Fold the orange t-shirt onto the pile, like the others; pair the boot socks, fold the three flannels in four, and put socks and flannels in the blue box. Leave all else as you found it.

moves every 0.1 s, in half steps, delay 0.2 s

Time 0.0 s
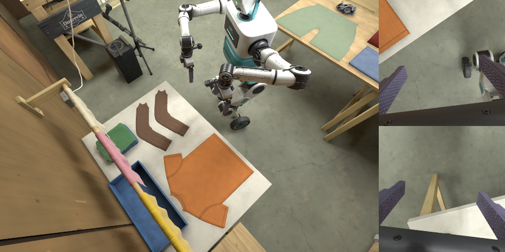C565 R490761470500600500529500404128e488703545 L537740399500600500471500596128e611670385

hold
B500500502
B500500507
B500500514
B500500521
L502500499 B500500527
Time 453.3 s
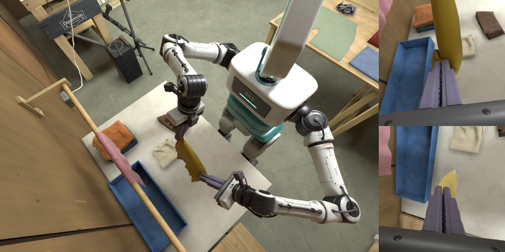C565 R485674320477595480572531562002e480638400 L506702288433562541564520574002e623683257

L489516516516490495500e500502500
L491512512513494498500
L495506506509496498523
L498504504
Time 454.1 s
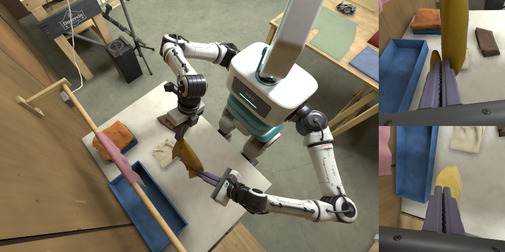C565 R485674320477595480572531562002e480637400 L503709293431556546555500583002e623686257

L500498500500500500525
hold
L500500500
hold
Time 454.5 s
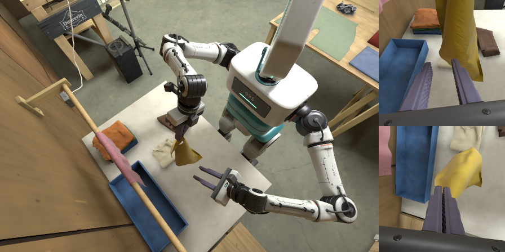C565 R485674320477595480572531562002e480637400 L503709293431556546555500583046e623686257

L502500499
L505500494501500502500
L512500489502500503500
L521502482505500506500
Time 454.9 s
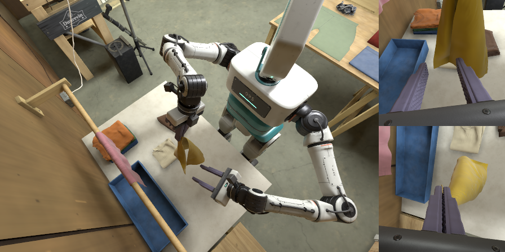C565 R485674320477595480572531562002e480637400 L503709293431556546555500583050e623686257

L532506473506502508500
L539510469508504511500
L539512466510504513500
L538516467508502514500
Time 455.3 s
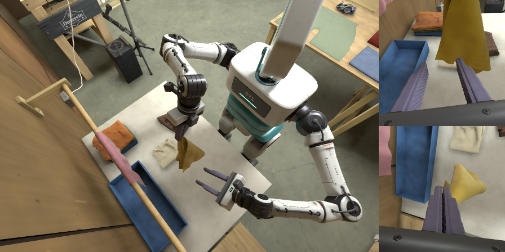C565 R485674320477595480572531562002e480638400 L507709289429551548556500583050e630688258

L535520474508502514500
L530522483511502514500
L524524485511502514500
L522530486511502514500
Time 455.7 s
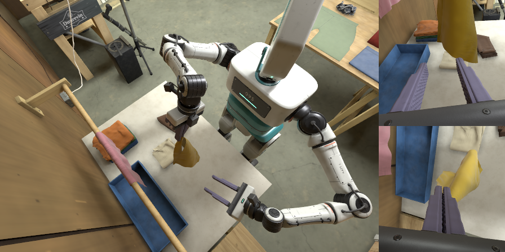C565 R485674320477595480572531562002e480638400 L515712283425542552557501582050e640690262

L522536489512502516500
L521542492512502516500
L520548493512502516500e508540514
L515552494510500517500e502558519
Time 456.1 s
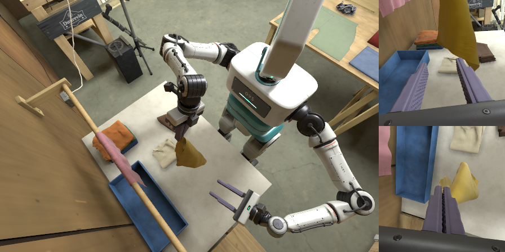C565 R485674320477595480572531562002e480638400 L521719280422527556558500581050e645693264

L515558496511500514500e498566524
L513556500510502513500e494564525
L510550503510502513500e491560524
L504536502507500510500e492544519
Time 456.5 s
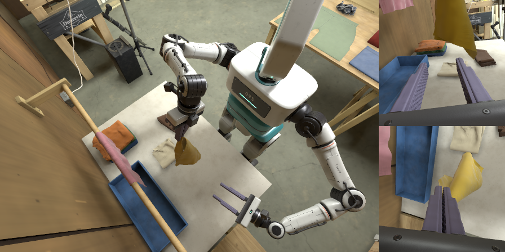C565 R485674320477595480572531562002e480637400 L525730278420512558559500581050e646705268

L503522500504500505500e494530515
hold
L501504502
hold
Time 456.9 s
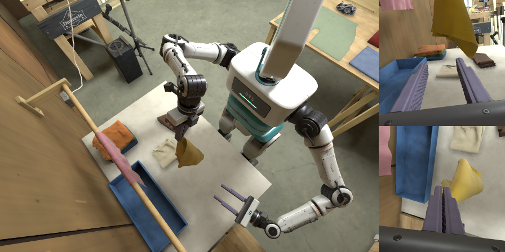C565 R485674320477595480572531562002e480638400 L526738279420503559559500580050e644715273

hold
hold
hold
hold
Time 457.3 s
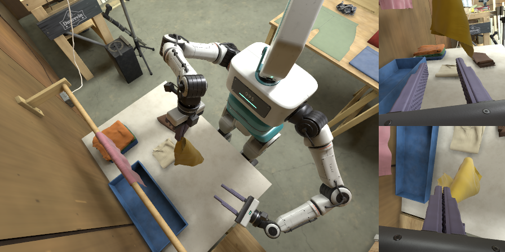C565 R485674320477595480572531562002e480637400 L527739279420503559559500580050e644715273

hold
hold
hold
hold
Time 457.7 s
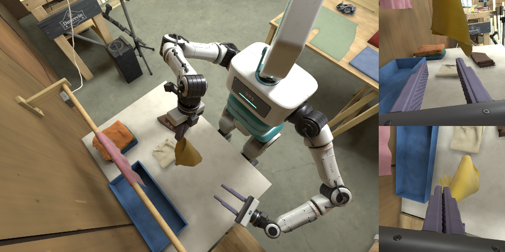C565 R485674320477595480572531562002e480638400 L527739279420504559559500580050e644715273

hold
hold
hold
hold
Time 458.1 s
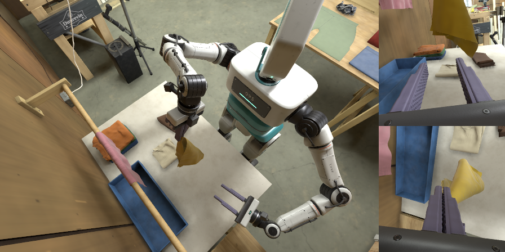C565 R485674320477595480572531562002e480638400 L527739279420504559559500580050e644715273

hold
hold
hold
hold
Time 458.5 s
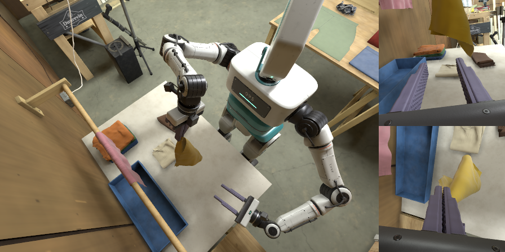C565 R485674320477595480572531562002e480637400 L527739279420504559559500580050e644715273

hold
hold
hold
hold
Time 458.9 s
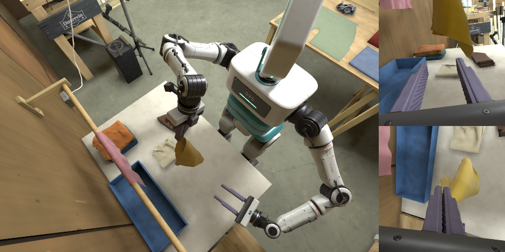C565 R485674320477595480572531562002e480637400 L527739279420504559559500580050e644715273

hold
hold
hold
hold
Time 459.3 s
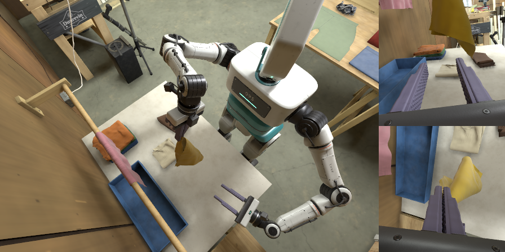C565 R485674320477595480572531562002e480637400 L527739279420504559559500580050e644715273

hold
hold
hold
hold
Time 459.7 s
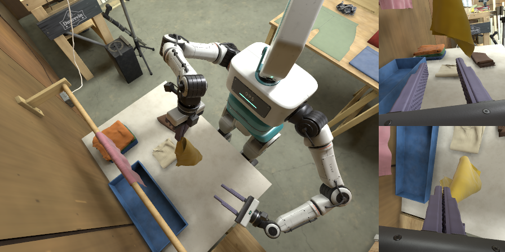C565 R485674320477595480572531562002e480637400 L527739279420504559559500580050e644715273

hold
hold
hold
hold
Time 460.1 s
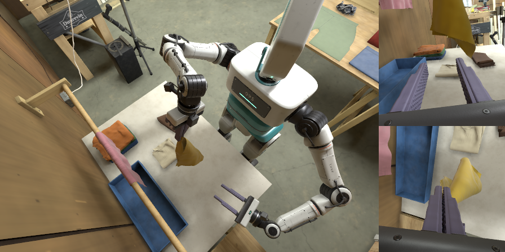C565 R485674320477595480572531562002e480637400 L527739279420504559559500580050e644715273

hold
hold
hold
hold
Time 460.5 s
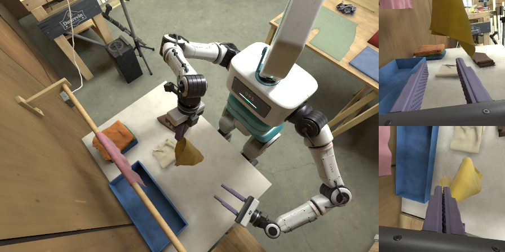C565 R485674320477595480572531562002e480637400 L527739279420504559559500580050e644715273

hold
hold
hold
hold
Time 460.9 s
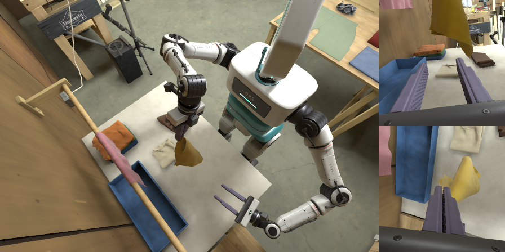C565 R485674320477595480572531562002e480637400 L527739279420504559559500580050e644715273

hold
hold
hold
hold
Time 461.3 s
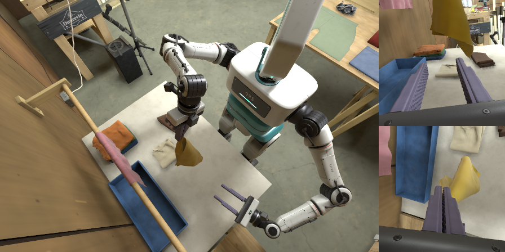C565 R485674320477595480572531562002e480637400 L527739279420504559559500580050e644715273

hold
hold
hold
hold
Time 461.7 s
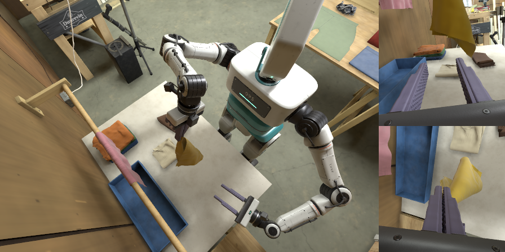C565 R485674320477595480572531562002e480637400 L527739279420504559559500580050e644715273

L498498501
R500500500500498500500 Le498508504
R500500500500494500500 L497496502
R500502500500492500500 L498496504499502498500e498508504
R500502500500490500500 L496492505e495510504
R500502500500486500500 L495492506499504498497e494506502
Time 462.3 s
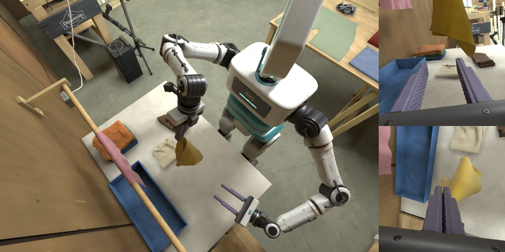C565 R485674320477595479571531564002e479638400 L526738279420503559559500580050e644716273

R501502502500482500500 L493490508499504498500e493502498
R501502502500480500500 L492488509496504498500e493502498
R500502500500480500500 L491486512496504498500e493504500
R500504500500478500500 L491484512498504497500e492504499
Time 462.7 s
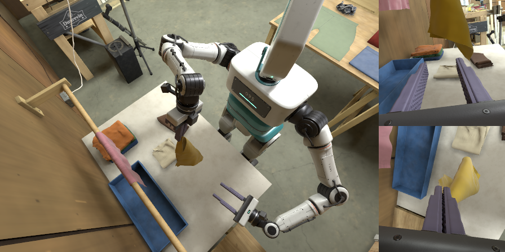C565 R485674320479595477564531571002e478639401 L525737280421505562562500579047e643717274

R500504500500478500500 L493486510498506497500
R500504500500478500500 L492486509498506497500
R501502502500478500500 L491484512498504497497
R501504502500476500500 L491484512496504498496
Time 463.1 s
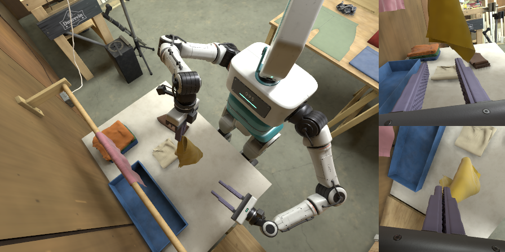C565 R485675320483595474551531580002e476641403 L523734283424508564565501576047e641718273

R500504500500476500500 L493486510496504498500
R500504500500478500500 L491486512498506497500
R500502500500478500500 L491486512498506497500
R501504502500478500500 L491484512
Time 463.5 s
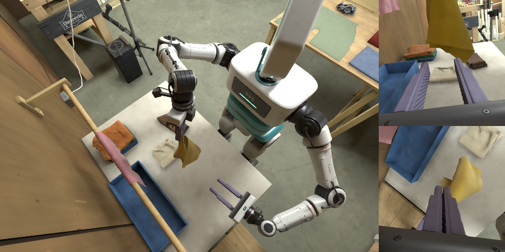C565 R485676320488595472536531588002e474644404 L521730285426511566567502574043e639717272

R500504500500478500500 L491486512498504497500
R500504500500476500500 L491486512498506497497
R500504500500476500500e495504506 L491484512496506498500
R501504502500478500500 L491486512496506498500
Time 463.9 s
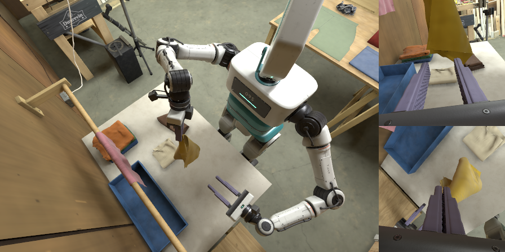C565 R485677320493595470521531593002e473646405 L519727288429514569570501572043e637716270

R501502502500478500500 L493486510498504497500
R500504500500478500500 L492486509498504497500
R500504500500478500500 L490484510498504497500
R500504500500478500500 L491484512498506497497
